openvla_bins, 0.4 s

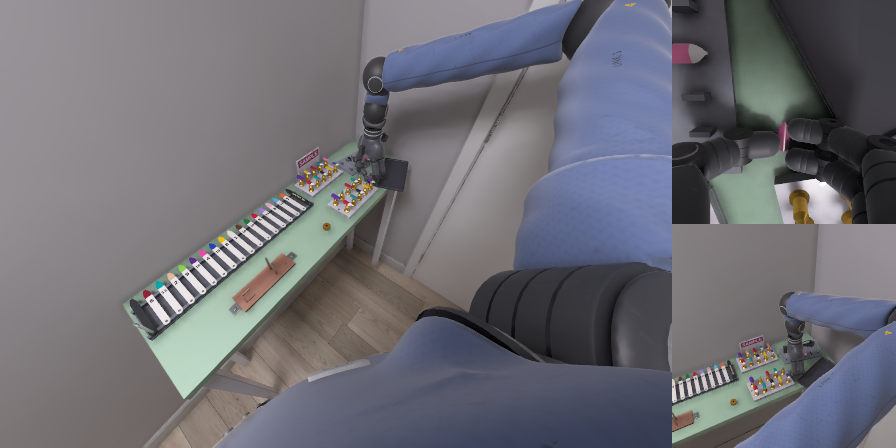R 123 -189 899, 0 64 77, 61 61 -51, 5, tips 0 -15 158, 15 12 160, -15 12 160. Base. Camera 572, 0 -64 -77

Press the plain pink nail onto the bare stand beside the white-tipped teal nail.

128 125 126 128 128 128 4 128 128 128 128 128 128 128 128 128 128 128 128
